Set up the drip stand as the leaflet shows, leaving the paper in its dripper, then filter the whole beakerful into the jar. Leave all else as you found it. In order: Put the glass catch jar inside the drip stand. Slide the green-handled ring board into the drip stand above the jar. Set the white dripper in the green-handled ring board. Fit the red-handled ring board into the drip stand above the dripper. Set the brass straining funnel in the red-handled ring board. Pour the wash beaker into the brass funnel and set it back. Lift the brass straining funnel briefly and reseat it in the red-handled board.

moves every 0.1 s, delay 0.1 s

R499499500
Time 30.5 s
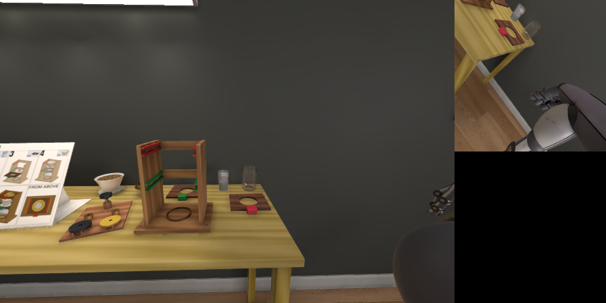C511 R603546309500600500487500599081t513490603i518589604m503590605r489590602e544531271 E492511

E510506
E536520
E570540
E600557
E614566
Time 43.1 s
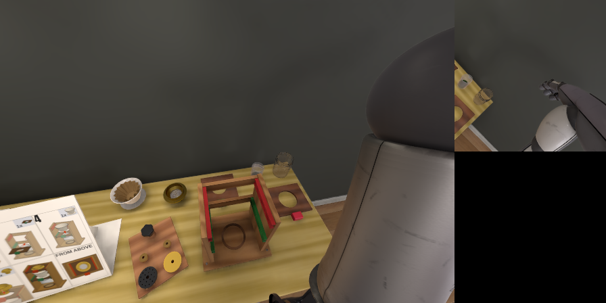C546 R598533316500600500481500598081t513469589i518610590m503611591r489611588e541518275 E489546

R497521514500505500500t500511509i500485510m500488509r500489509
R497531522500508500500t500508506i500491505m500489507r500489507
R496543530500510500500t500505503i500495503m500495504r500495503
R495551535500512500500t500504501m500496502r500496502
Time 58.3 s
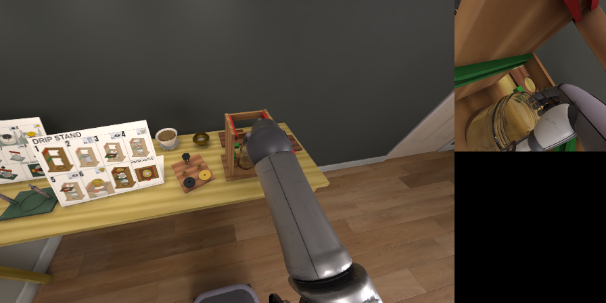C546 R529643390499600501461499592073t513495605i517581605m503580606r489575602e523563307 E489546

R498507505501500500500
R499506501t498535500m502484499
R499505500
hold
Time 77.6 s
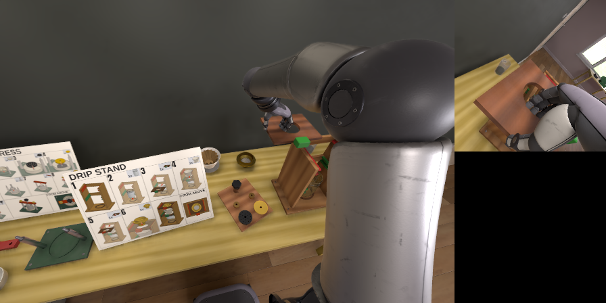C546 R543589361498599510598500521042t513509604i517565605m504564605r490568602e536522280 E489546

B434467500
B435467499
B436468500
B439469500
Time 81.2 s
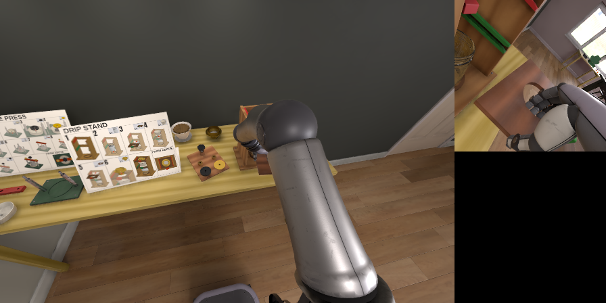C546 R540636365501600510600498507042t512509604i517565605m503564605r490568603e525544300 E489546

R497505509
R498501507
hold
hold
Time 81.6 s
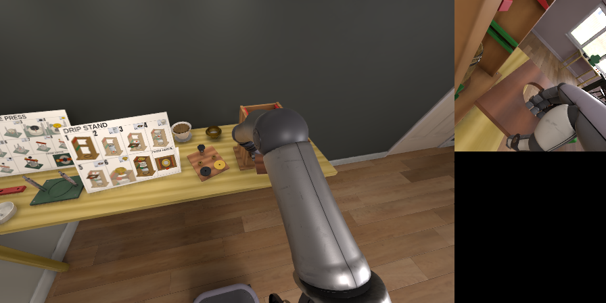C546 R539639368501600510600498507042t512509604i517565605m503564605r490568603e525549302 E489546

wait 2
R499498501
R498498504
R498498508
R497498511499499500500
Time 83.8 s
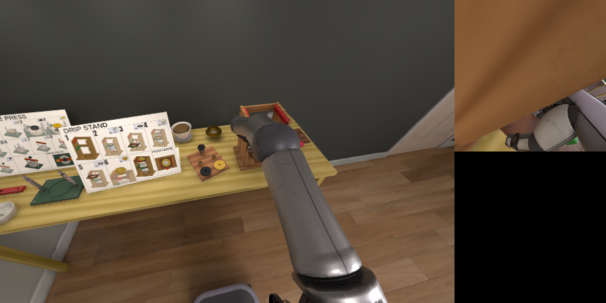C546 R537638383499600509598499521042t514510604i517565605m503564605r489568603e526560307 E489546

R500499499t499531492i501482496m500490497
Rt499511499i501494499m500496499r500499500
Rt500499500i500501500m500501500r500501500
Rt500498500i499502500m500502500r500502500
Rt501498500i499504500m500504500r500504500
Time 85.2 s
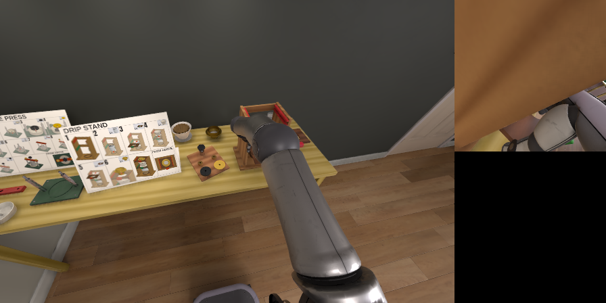C546 R537638383500600509598498521064t513501605i518578606m503577606r489578602e526560307 E489546

R501482493500499500500
R503473486
R505465478501497499500
R507458467501496498500
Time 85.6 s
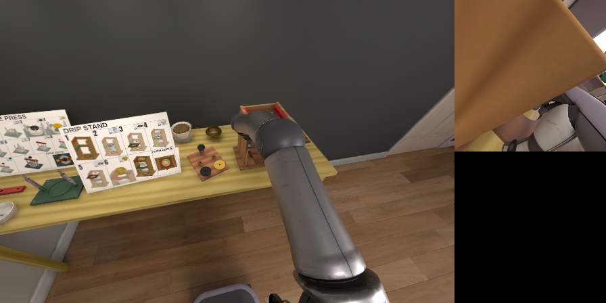C546 R537634381500600509598498521064t513501604i518578606m503577606r489578602e527555305 E489546

R509455458501494498500
R509454450500493497500
R509454446500492497500e505442451
R506456443500492496500e504447447
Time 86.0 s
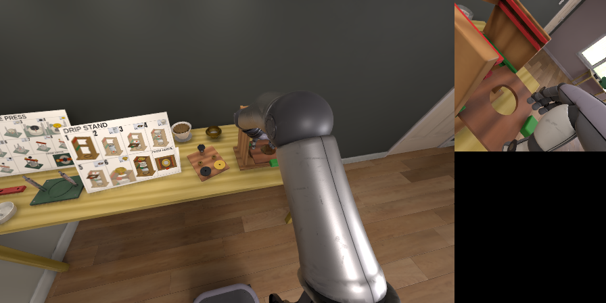C546 R540620370501599510596496527064t513501604i518578606m503577606r489579602e528537296 E489546

R504457442500491496500
R501461441500490495500
R500466441500488495500t500505500i500497500m500496500r500495500
R500478447501486494500t500513500i500489500m500488500r500487500e499473443
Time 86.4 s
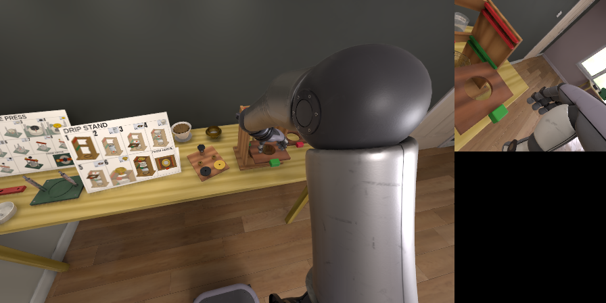C546 R541607352504599511593492536064t513501604i518578606m503577606r489579602e528521278 E489546

R503492456501484494500t500513500
R507512473501483493500t500512500i500490500m500488500r500488500
R512530489501483493500t500510500i500489500m500492500r500490500e479505502
R515546505501484493500i500495500r500495500e482515529
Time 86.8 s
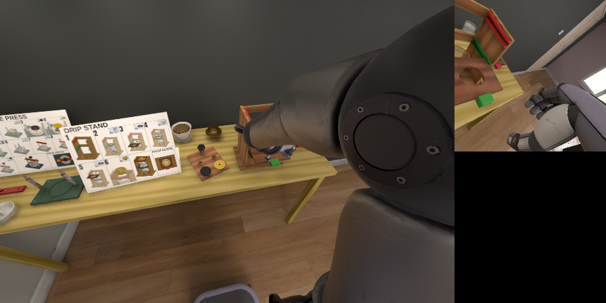C546 R543602338509599514585485551040t513513604i518567606m503565606r489566602e527514263 E489546

R517555516500486494500t500502500i500494500m500495500r500496500e490524548
R518561522500486495500i500498500m500499500r500498500e507530560
R518562525500487495500t500506499i500493499m500497499e519535564
R517559525501487495500t500502500i500498500m500499500e533537561
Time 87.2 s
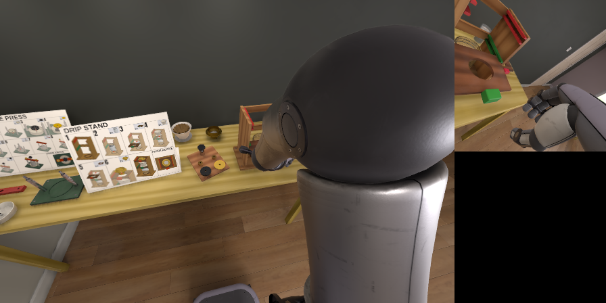C546 R548618341513598516574479564028t513519604i518560606m503559606r489559602e523520274 E489546

R514553525502488496500t500506499i500495499m500497499e542538554
R510541524502490497500t500499500i500501500m500499500e543534542
R506529523502493498500e537529530
R502516523501496498500m500501500e528521519
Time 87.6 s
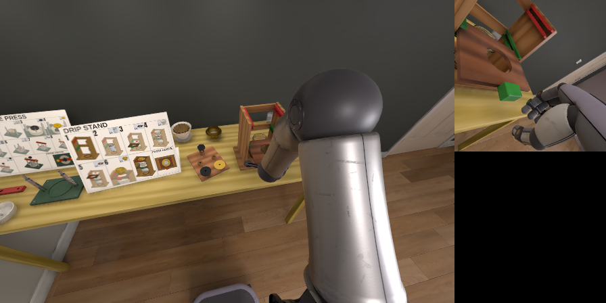C546 R553636349515597519563476573020t513523604i518555605m503557605r489558602e534531292 E489546

R498506524e516515512
R495500526i500501500e505511508
R492498531e496510507
R491498535i501504501
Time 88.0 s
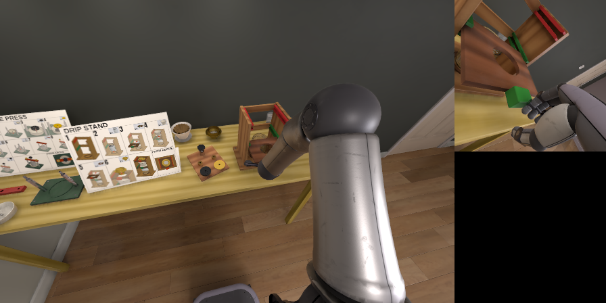C546 R554640356516597520561474575022t513521604i517555605m503558605r489558602e540537297 E489546

R491499537i501505501
R491499537i501505501
R492498535
R493496532
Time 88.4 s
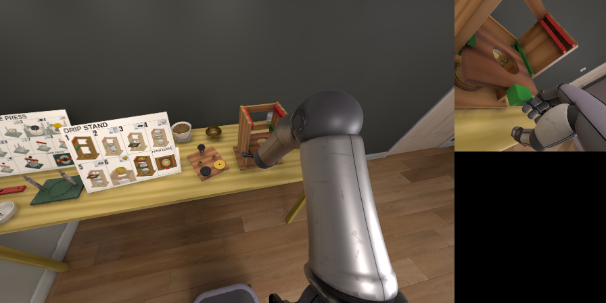C546 R552639367516597520560474575024t513521604i518558605m503558605r489558602e538541300 E489546

R493496527i501500500e490512507
R494497521i500499500e491510506
R495498516e493508504
R497498510
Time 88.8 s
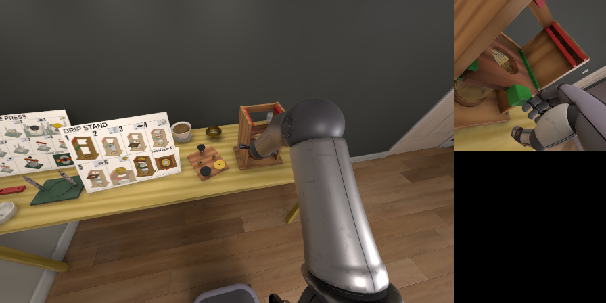C546 R550638377516597520560474575025t513521604i518559606m503558605r489558602e536545302 E489546

R498498506i500499499
Ri500501500
hold
Ri501504501
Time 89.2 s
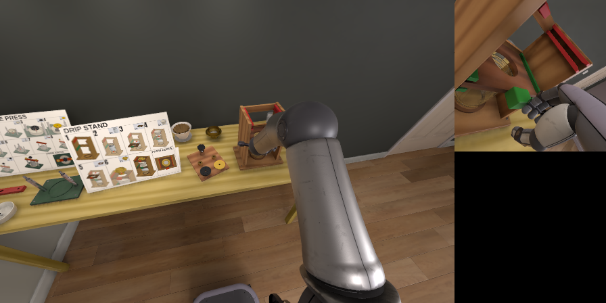C546 R549638380516597520561474575022t513521604i517555604m503558605r489558602e535546303 E489546

hold
Ri501505501
Ri501506501
R499500499
R499498497i501507501
R500495493
R502489488500499500500i501506501
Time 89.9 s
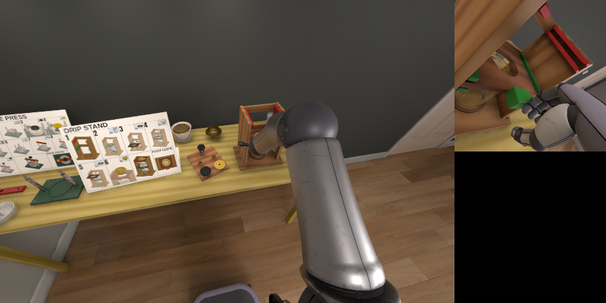C546 R549638380516597520561474575023t513521604i517556605m503558605r489558602e535546303 E489546

R503480486501498500500i501504501
R503469486501496500500i500498500
R502457492502494500500
R501447500502492500500i499496499
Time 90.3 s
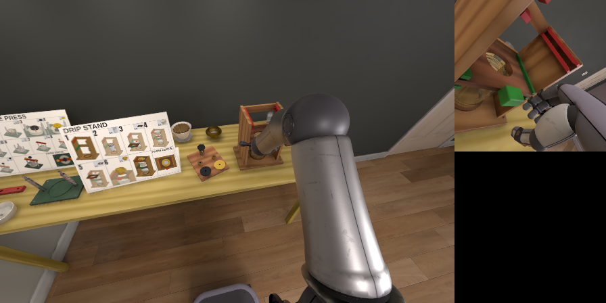C546 R550633376516596521559474576026t513521604i518562606m503558605r489558602e536540299 E489546

R501441508502490500500t500502500i499497499r500498500
R502438512502489500500t501511497i499493498m500497499
R505437515502489500500t500503500i500498500m500499500
R508437516502490500500t501512497i500493499m501496499
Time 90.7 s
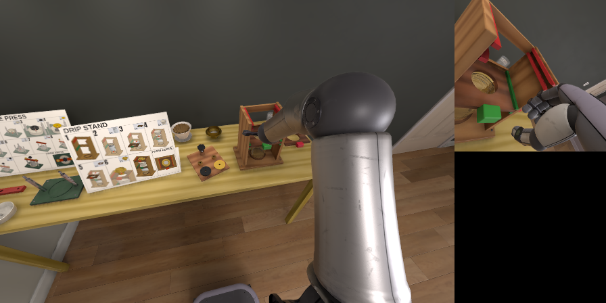C546 R551616378513596524551472581021t513524604i517556605m503557605r489557602e539530291 E489546

R512442516502492500500t500498501i500501501m500500501e528486483
R514449515502493501500t500508498i500495499m500497500
R515461512501495500500t499493502i500503501m500501501
R513472509
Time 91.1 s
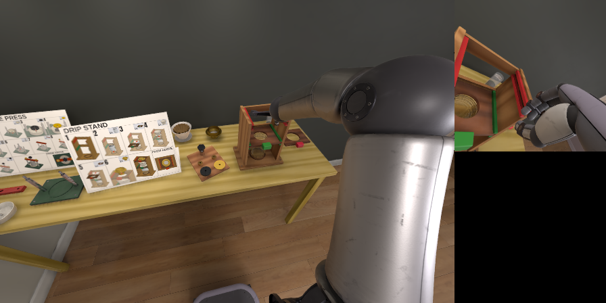C546 R554597383511596528543471585012t513530603i517553605m503555605r490556602e546525285 E489546

R509483505500498500500
Rt500496501
hold
hold
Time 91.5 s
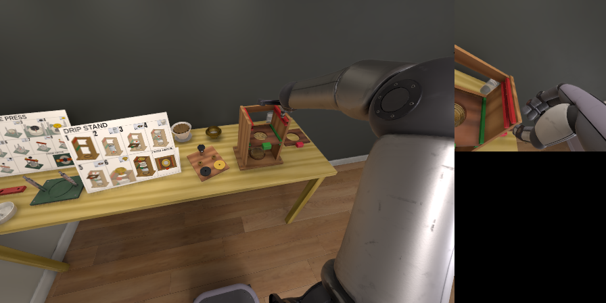C546 R557590386509595528541471587019t513524604i517555605m504556605r490556602e552525284 E489546

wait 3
R498499500
R498500500
hold
hold
R499499499
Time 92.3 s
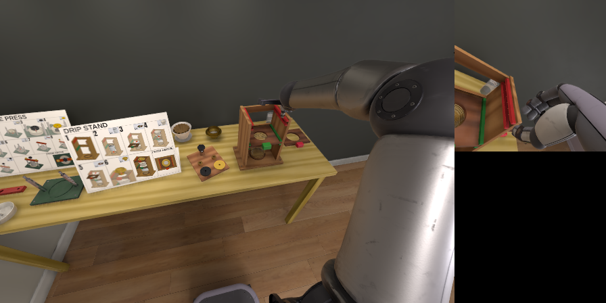C546 R557590386509596528540471587020t513523605i517555605m504556605r490556602e552525284 E489546

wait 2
B502501500
B508505500
B517511500
B526518501
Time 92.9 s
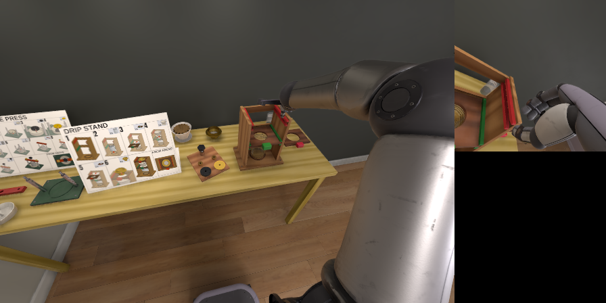C546 R557590386509595528540470587020t513523605i517555605m504556605r490556602e552526285 E489546

R495501503500500499500 B535523501
B542528501
B548532501
B553535501
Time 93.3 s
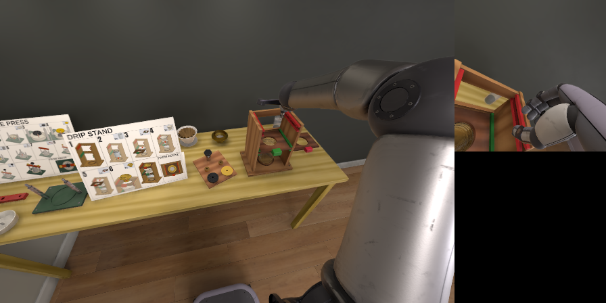C546 R557590386509595529540470586020t513523605i517555605m504556605r489556602e549525287 E489546

R499499500 B557537502
B559538502
B559539502
B558539501
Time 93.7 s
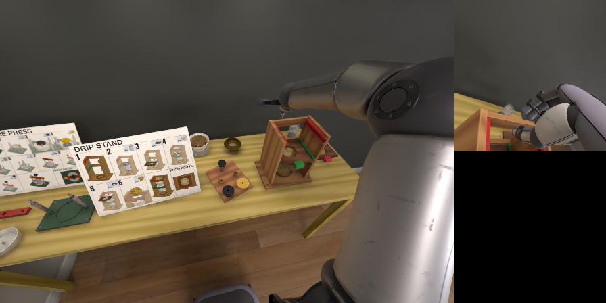C546 R557590386510595529540470586020t513523605i517555605m504556605r489556602e549525287 E489546

B556537501
B553534501
B548531501
B541527501
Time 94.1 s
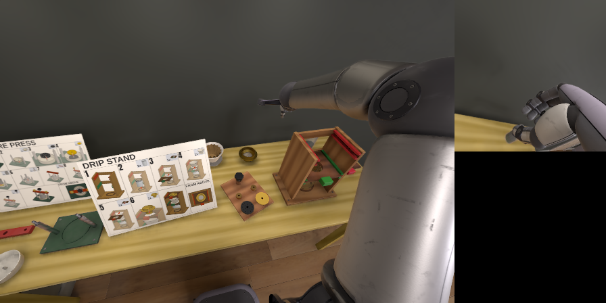C546 R558590386510595528540470586020t513523605i517555605m504556605r489556602e553525284 E489546

B533522501
B525517501
B516511501
B508505500
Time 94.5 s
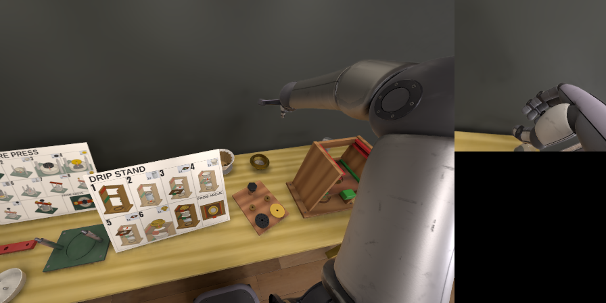C546 R558590385510595528540470587020t513523605i517555605m504556605r489556602e552525284 E489546

hold
hold
hold
hold
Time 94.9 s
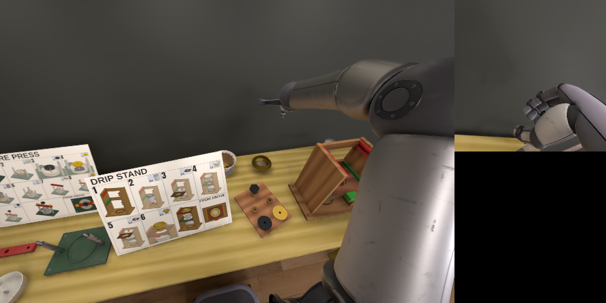C546 R558590386510595528540470586020t513523605i517555605m504556605r489556602e552525284 E489546

hold
hold
hold
R500500501501498500500
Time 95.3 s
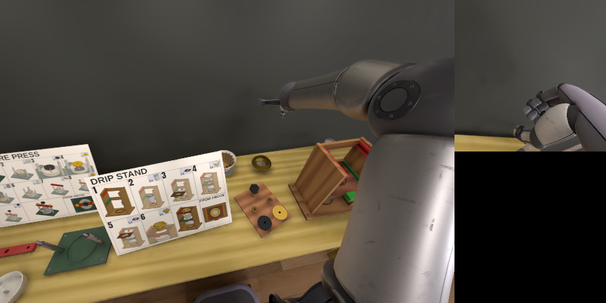C546 R557590386510595528540470586020t513523605i517555605m504556605r489556602e552525284 E489546

R499501504501496500500
R500503510502491500500
R500505515503487500500
R499508519504482500500
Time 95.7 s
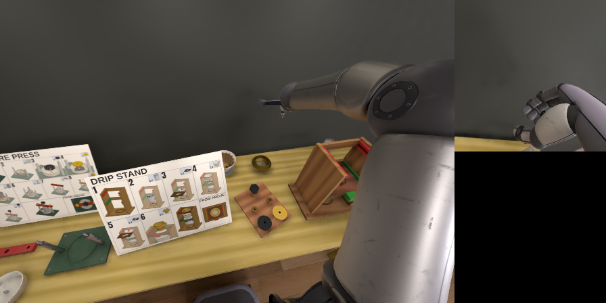C546 R557591387508595530537469588020t513523605i517555605m504556605r489556602e553526285 E489546

R496512521504478501500
R492516520505476501500e524523514
R489521517505476501500e528527514
R484526512505476501500e535532512
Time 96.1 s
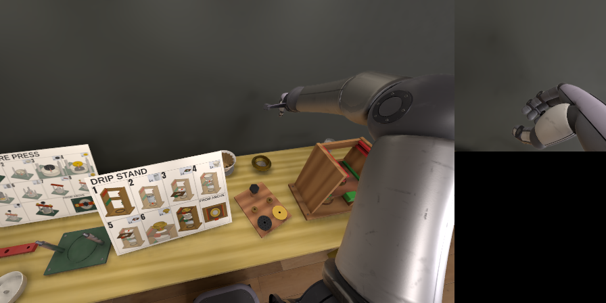C546 R556595394501594534517466592020t513523605i517555605m504556605r489556602e559532289 E489546

R479530507505476501500e541539511
R474534501506476501500e546547508
R470538495506476501500e545553506
R466542489506476501500
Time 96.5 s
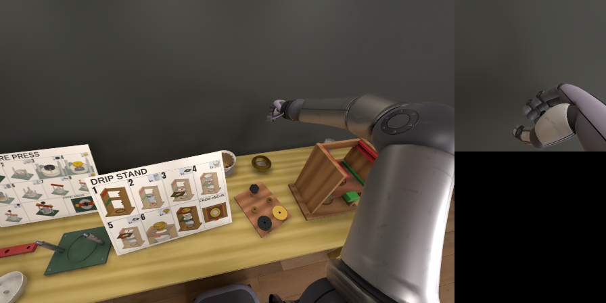C546 R550604397490592538493461592020t513523605i517555605m504556605r489556602e570543292 E489546

R463544484506476500500
R461546479506476500500
R459546475506476501500
R459546471505476501500
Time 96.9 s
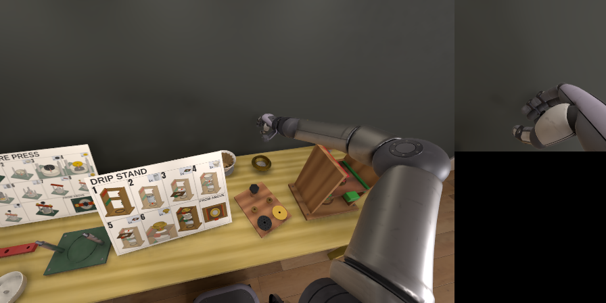C546 R538619393479590539469456584020t513523605i517555605m504556605r489556602e582561294 E489546

R459546468505477501500
R459546466505477501500
R460545465505477501500e500536501
R463541466505478501500e495527504
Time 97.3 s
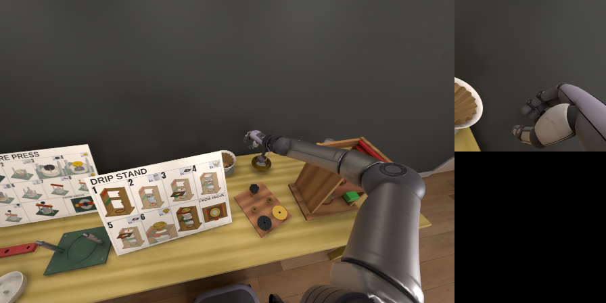C546 R525634384469587537449452571020t513523605i517555605m504556605r489556602e586577294 E489546

R467535468504481501500
R474527475503485501500
R482518482502490501500
R490510489
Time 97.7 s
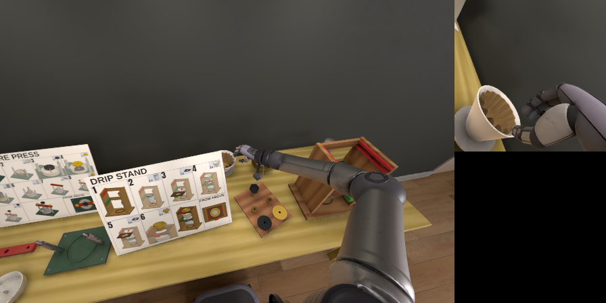C546 R514646374460585534435448556020t513523605i517555605m504556605r489556602e584585295 E489546

R495504494501497500500
hold
hold
hold
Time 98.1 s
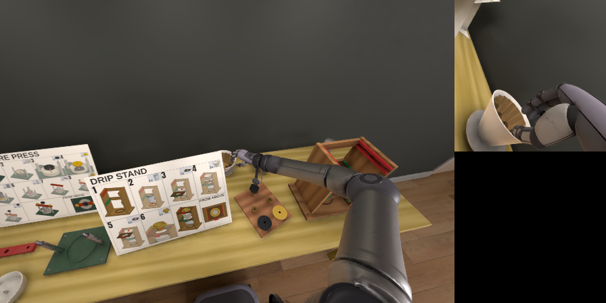C546 R511648371458585532433447552020t513523605i517555605m504556605r489556602e584586295 E489546

R499502500
R497505501
R495510502
R494515504
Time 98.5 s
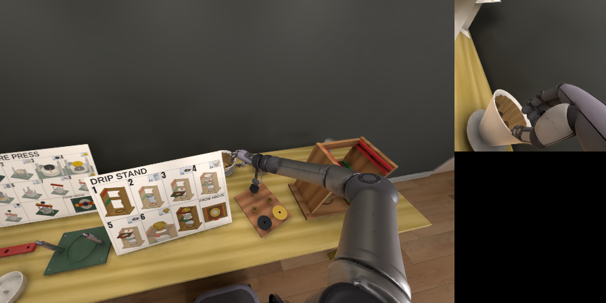C546 R511649372458585532433447551020t513523605i517555605m504556605r489556602e583587295 E489546

R493518504
R492519505
R493517504
R494515503
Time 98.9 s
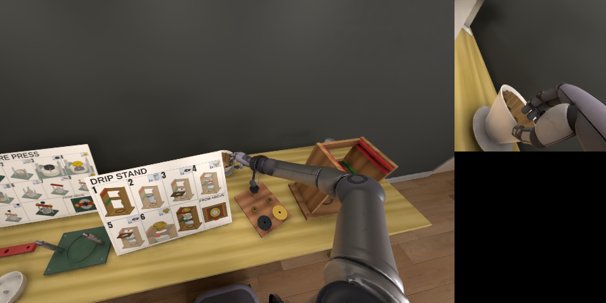C546 R509655373458585532433447551020t513523605i517555605m504556605r489556602e580590297 E489546

R496510502
R497507501
R498502500500500500500
hold
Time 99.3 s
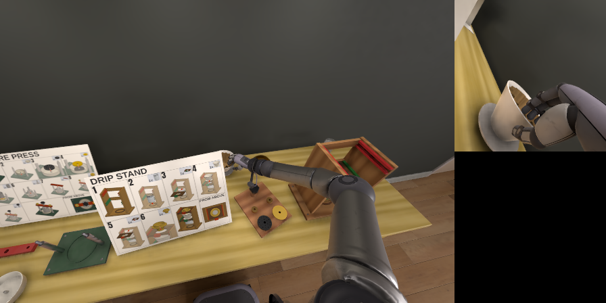C546 R508659374458585532433447552020t513523605i517555605m504556605r489556602e577593299 E489546

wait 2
Rt500505500i500495500m500495500r500496500
hold
Rt500505500i500495500m500495500r500495500
Rt500505500i500494500m500494500r500495500
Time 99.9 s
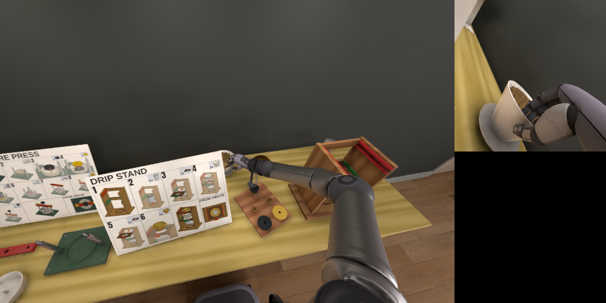C546 R508659374458585532433447552014t513526605i517552606m504553606r489554602e577593299 E489546

Rt500505500i500495500m500495500r500495500
Rt500505500i500494500m500494500r500495500
Rt500505500i500494500m500494500r500495500
Rt500501500i500497500m500494500r500495500
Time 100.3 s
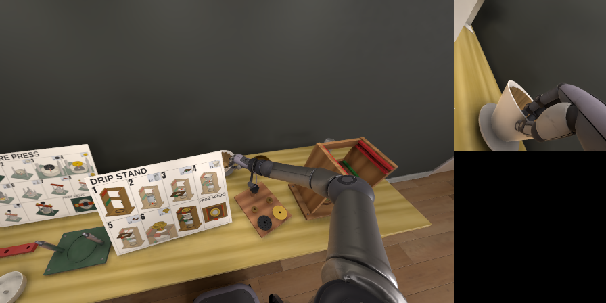C546 R508659374458585532433447552003t513531605i517547606m504547606r489548602e577593299 E489546

Rt500502499i500498499m500498499r500494500
Rt501518494i499488496m500495497r500493500
Rt503532485i498481492m501491495r500494500
Rt505540476i498475487m501489493r501494497
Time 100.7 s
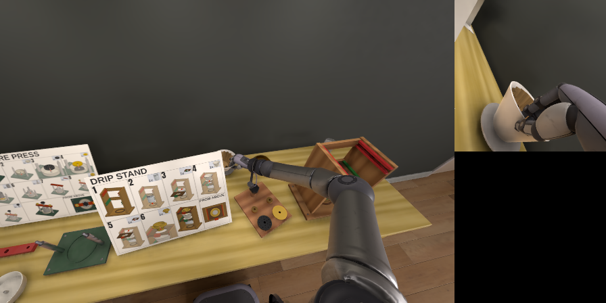C546 R508659374458585532433447552000t513532605i517545606m503543605r489542603e577593299 E489546

Rr502492496
R499498499m500489494
R500495499r502494497
R500491499r501496498
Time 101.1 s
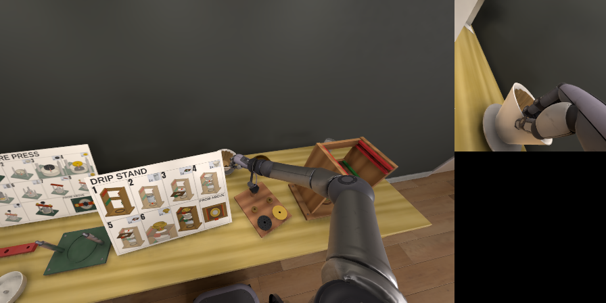C546 R508659374458585532433447552000t514533605i517544606m503541604r489539602e577593299 E489546

R500483499
R501474498i498475486
R504465496
R507456493e519473489
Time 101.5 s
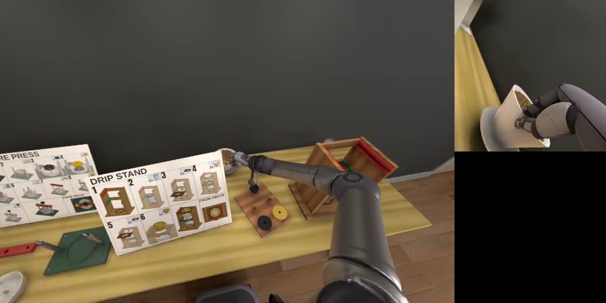C546 R508654374458585532433447552000t515533605i517544606m504541605r490539602e578590298 E489546

R509448491500501500500
R510442489
R509439489
R507437488
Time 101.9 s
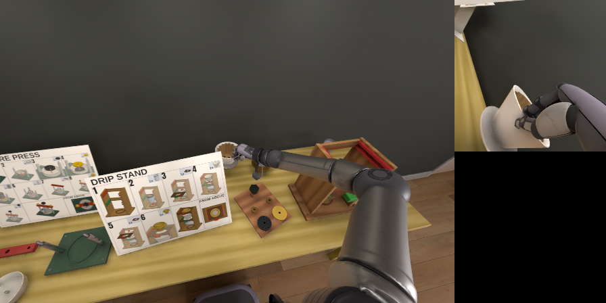C546 R511641372458585532433447552000t515534605i517544606m504541605r490539602e584581295 E489546

R503436489500501500500
R500435490
R496435491
R493434492
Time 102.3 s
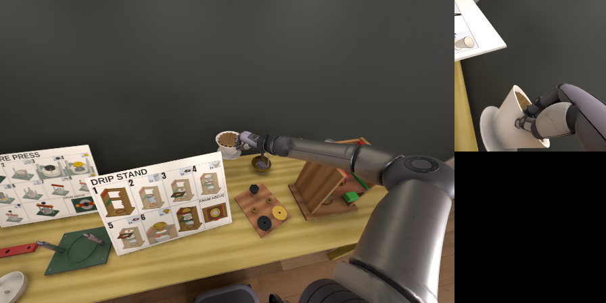C546 R512618368458585533434447553000t515534605i517545606m504541605r490539602e588566290 E489546

R490434492
R487434493
R485435494
R483437495t502537477i498474486m501489493
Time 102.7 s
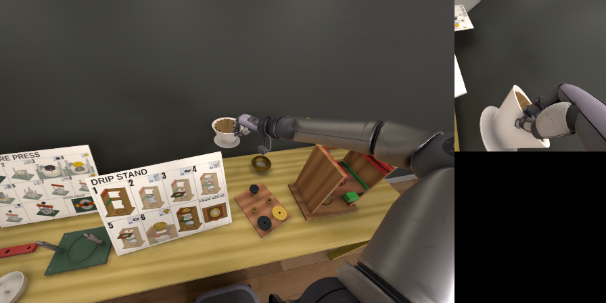C546 R509598366459585533434447553000t515534605i517545606m504541605r490539602e584548285 E489546

R482442496
R483450497
R486461497e479476487
R489472498
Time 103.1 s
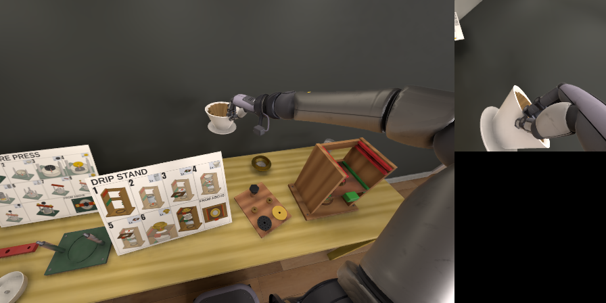C546 R504580365459585533434447553000t515534605i517545606m503540605r490539602e575533280 E489546

R493482498
hold
hold
hold
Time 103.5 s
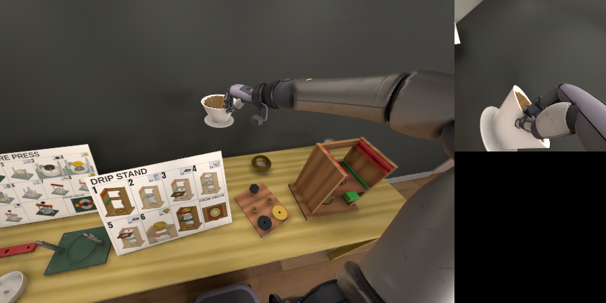C546 R502574365459585533434447553000t515534605i517545606m503540605r490539602e571528277 E489546

hold
Rr501498499 B499499500
B497495501
B494488503
